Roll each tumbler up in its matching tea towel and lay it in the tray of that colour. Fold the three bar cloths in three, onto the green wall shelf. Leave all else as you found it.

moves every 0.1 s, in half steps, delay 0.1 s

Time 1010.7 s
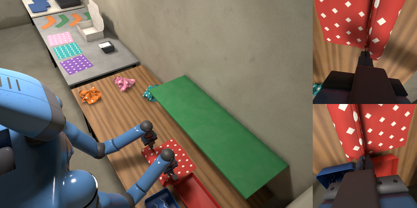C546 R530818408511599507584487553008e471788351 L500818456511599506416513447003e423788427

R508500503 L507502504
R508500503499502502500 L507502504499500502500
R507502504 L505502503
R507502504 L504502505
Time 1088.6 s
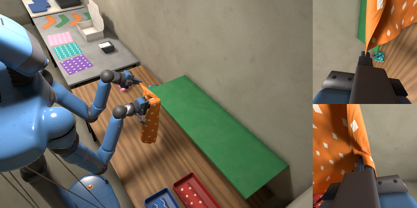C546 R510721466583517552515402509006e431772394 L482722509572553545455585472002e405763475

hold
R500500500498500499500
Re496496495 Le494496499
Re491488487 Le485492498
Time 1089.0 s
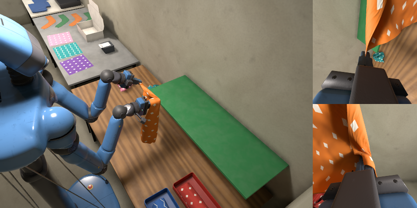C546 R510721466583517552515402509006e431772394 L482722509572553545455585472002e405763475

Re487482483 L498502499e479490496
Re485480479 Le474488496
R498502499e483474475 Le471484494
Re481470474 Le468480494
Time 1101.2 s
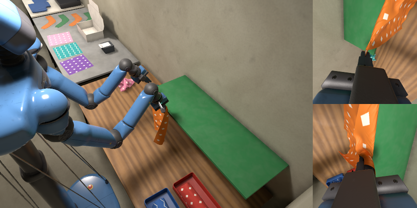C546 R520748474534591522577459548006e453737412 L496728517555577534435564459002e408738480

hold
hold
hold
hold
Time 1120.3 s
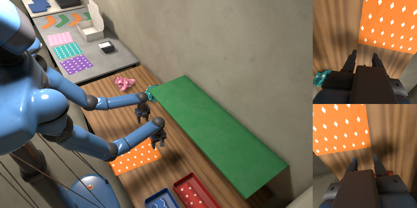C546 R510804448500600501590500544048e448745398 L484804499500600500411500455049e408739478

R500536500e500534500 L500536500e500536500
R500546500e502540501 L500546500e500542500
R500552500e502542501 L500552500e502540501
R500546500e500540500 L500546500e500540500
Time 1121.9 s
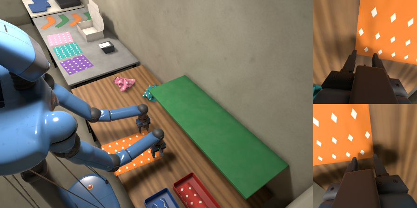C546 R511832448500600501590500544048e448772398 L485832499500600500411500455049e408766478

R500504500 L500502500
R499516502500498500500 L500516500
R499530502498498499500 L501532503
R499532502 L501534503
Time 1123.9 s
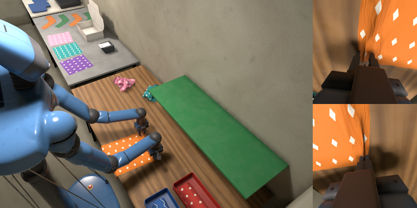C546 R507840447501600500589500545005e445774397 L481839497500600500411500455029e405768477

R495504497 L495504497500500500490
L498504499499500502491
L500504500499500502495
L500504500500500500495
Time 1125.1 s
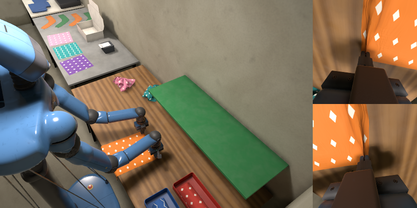C546 R509838450505600503588495547002e445773397 L483838499505600503412506453003e404769477

R539492539508494486500 L532492536508496486500
R541496540507496485500 L534496536507496485500
R542496543507496485500 L533496535507496485500
R540496542508496486500 L532496536508494486500
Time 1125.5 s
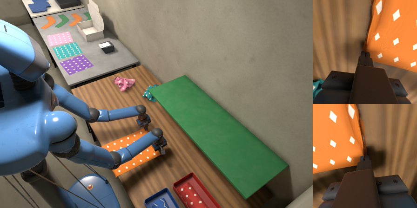C546 R518836459515599508585483550002e449771401 L490836507515598508415517450003e405768479

R538496541508496486500 L529498537507494488500
R530498531506496490500 L522498528506496490500
R521498520504496493500 L517498518504498493500
R511498509 L509498508502500497500
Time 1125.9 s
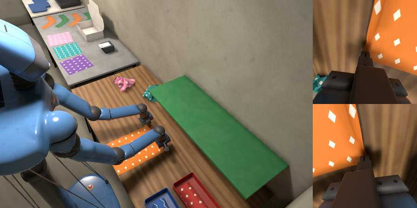C546 R526836466522597514582474552002e453767406 L496836514523596514418526449003e408766481

hold
hold
hold
hold
R496488500501500498500 L496488500
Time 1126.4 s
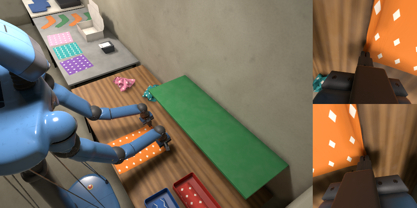C546 R527836467523596515581473552002e454766407 L497836515523596515419528449003e408765481

R490474496 L490474496501500498500
R482462491502500497500 L484462492502500497500
R475456487503500495500 L475456487503500495500
R468458483504500493500 L468456483504500493500
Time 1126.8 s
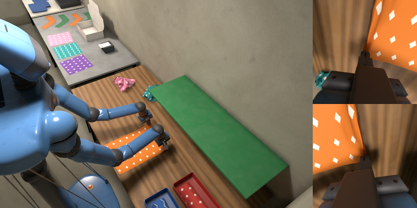C546 R524829466525596516581470551002e450769404 L494829514525596515419529449003e405768480

R466464479504500493500 L466464479505500492500
R463470477505500492500 L463470477505500492500
R459476475506500490500 L459476475505500492500
R458486473507500488500 L458486473506500490500
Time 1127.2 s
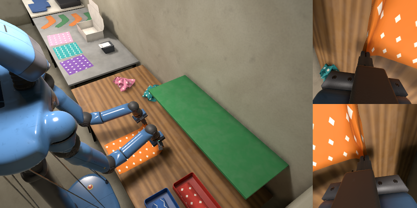C546 R516822461531593519579464550002e441775397 L486822509531593519421536450003e393774475

R456494472507500488500 L456496472507500488500
R456502472507500488500 L456502472508500486500
R458510473508500486500 L458508473508500486500
R459516475508500486500 L459514475508500486500
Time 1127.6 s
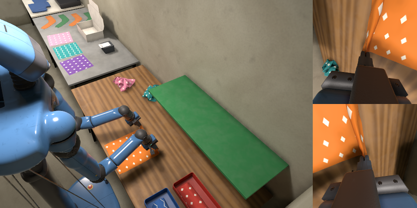C546 R506821455539589525575454548002e429780386 L476821503540589524425546453003e378779470

R462518474508500486500 L462518474508500486500
R466520479507500488500 L464520478507500488500
R469522481506500490500 L468524480506500490500
R473526483505500492500 L473526483505500492500
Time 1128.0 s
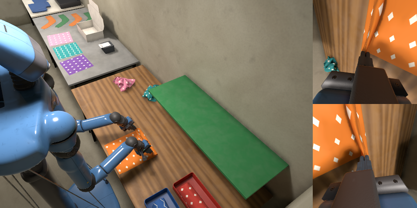C546 R498825450547583529570444545002e417781375 L468825498548583530430556456003e363781466

R475528484505500492500 L476528485504500493500
R481524488504500493500 L483524489504500493500
R488518493 L488518493503500495500
R495508497501500498500 L493508496
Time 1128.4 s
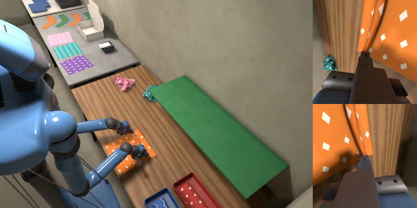C546 R494830447551579532567439543002e411781368 L464830495552579532433561458003e355781464

hold
R500500500
hold
L500500500
hold
R498500499501500498500 L498500499
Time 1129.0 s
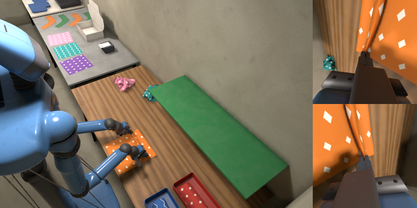C546 R493831447552579532567439543002e410781367 L463831495552579532433562458003e353781464

R492502495502500497500 L492500495502500497500
R483502489504500493500 L483502489504500493500
R481502488505500492500 L481502488505500492500
R483502489505500492516 L483502489504500493516
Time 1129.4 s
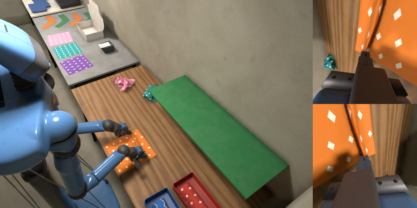C546 R491832445554577534565436541002e408781365 L461832493555577534435564459003e350781464

R488500493 L488502493503500495500
R493500493501500498531 L493500496501500498531
R492498495 L493500493
R486498492500500500537 L485498490500500500517
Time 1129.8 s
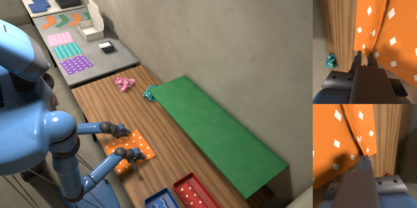C546 R488832443557574535563433540008e406780361 L458832492557574535437567460030e346781464

R478500486498500503500 L476498485498500503500
R469498481496500507513 L471498482496500507504
R464498478495500508500 L464498478495500508500
R460498473493500512505 L459498475493500512504
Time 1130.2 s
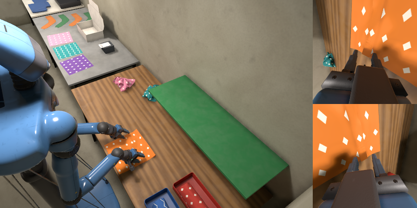C546 R483832440554577534565436541043e404779357 L453831488554577534435564459044e342780464

R456494472488500519500 L458494473488500519500
R456490472485500524500 L456492472485500524500
R463490477486500522500 L462490474486500522500
R468490480487500520500 L466490479487500520500
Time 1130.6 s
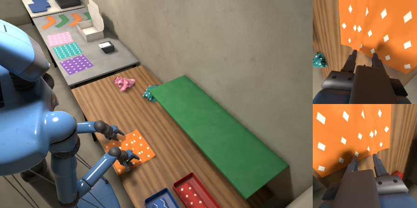C546 R473830434542587527573450546048e402778354 L443830482543586527427550454048e338779464

R463492477486500522500 L463490477486500522500
R456492472483500527500 L458492473483500527500
R456496472482500529500 L456496472482500529500
R459500475482500529500 L458500473482500529500
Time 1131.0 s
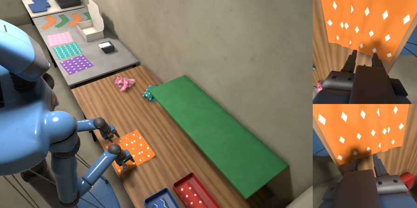C546 R465828428526595516580469551048e402778355 L435828477526595516420531449048e339779464

R462506474481500531500 L461508476481500531500
R465510476482500529500 L464510478482500529500
R473510483486500522500 L473510483486500522500
R481508488490500515500 L481508488490500515500
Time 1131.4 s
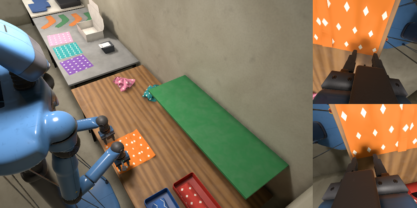C546 R457830423505600503584494554048e404779358 L426830471505600503416506447048e343780464

R490504494495500508500 L492504495495500508500
hold
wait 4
L501500498
hold
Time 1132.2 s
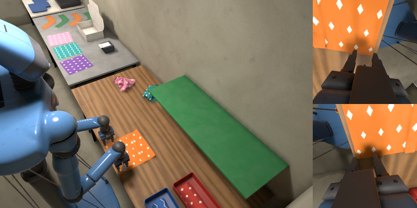C546 R455831422500600500584500554048e405780360 L425831470500600500415500447048e345780464

hold
hold
R518490509498500503500 L517492511498500503500
R538482519497500505500 L536482522497500505500
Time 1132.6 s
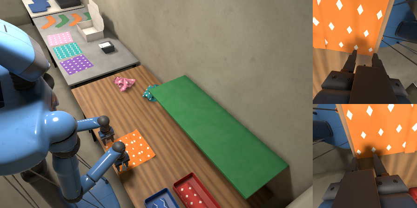C546 R455830422499600500584501554048e405780360 L425830470500600500415500447048e345780464

R556478531495500508500 L555478532495500508500
R570478539491500511500 L569478541493500512500
R578484544491500511500 L577482546493500512500
R578490544493500512500 L576490548493500512500
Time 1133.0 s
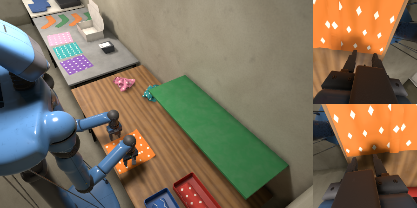C546 R468826429493600495584509553048e416781373 L438826478493600495416491447048e362781465

R576500545493500512500 L575500547493500512500
R571508545493500512500 L571508545493500512500
R560520540493500512500 L561522538493500512500
R547532530494500510500 L547532530494500510500
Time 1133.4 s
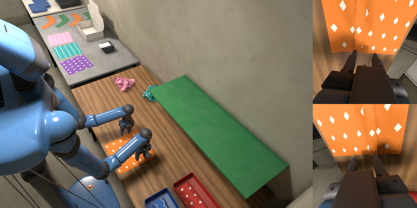C546 R485827439483598489583520553048e434778390 L454827488483598489417480448048e385777472

R527536517496500507500 L527534517496500507500
R510530506 L510530506
R502522501500500500500 L502524501500500500500
R497516498 L498516499
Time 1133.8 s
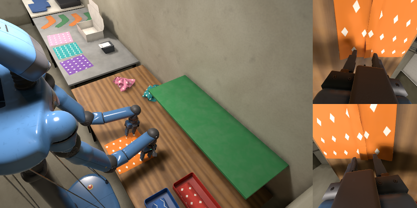C546 R490834443478597486581526552048e443774398 L460834492478597486418474449048e396773476

R492512495 L492512495
R486510492 L486510492
R483506489 L483506489
R481500488 L480500487
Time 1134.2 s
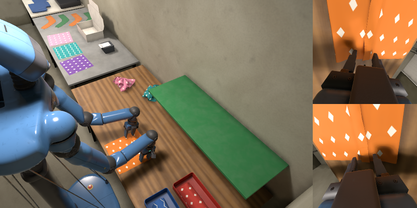C546 R488837441478597486581526552048e442775397 L458837490479597486418474449048e394774476

R483492489 L481490488
R486484492 L486484492
R486482492 L486482492
R483484489 L485484490
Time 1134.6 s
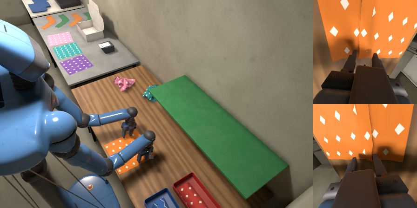C546 R485835439478597486581526552048e438776394 L454835488479597486418475449048e390775474

R480488487 L480488487500500500500
R475492484501500498500 L475494484501500498500
R473500483503500495500 L473502483503500495500
R471510482504500493500 L471508482505500492500
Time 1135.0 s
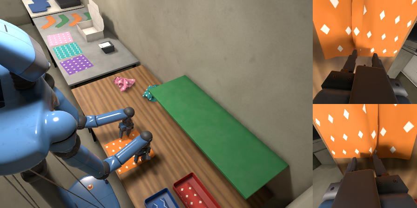C546 R480832436480597487582524552048e434778390 L449833485480597487418476449048e385777472

R469516481506500490500 L469514481506500490500
R468516480507500488500 L468516480506500490500
R468512480507500488500 L468512480506500490500
R469504481506500490500 L469504481506500490500
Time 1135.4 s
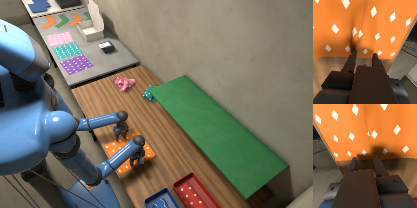C546 R473836432487599492583515553048e425781382 L443836481487599492416485448048e374780468

R470496484505500492500 L473496483505500492500
R472490487504500493500 L474490486504500493500
R466486486504500493500 L467486482504500493500
R460484482505500492500 L460484477505500492500
